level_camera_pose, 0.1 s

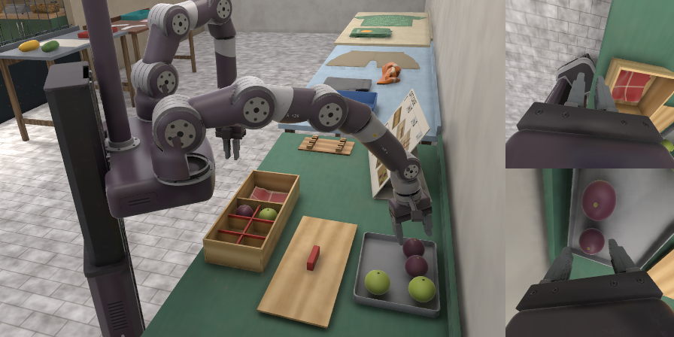R 401 723 985, 24 97 5, -96 24 -11, 67. L -101 669 1414, 0 100 0, 95 0 -32, 22. Base. Camera 809, -2 46 89, 100 4 0
R600681496524597505404524489067 L475667603500600500595500468022 B500500500

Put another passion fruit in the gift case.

R600686497524597505404524489067
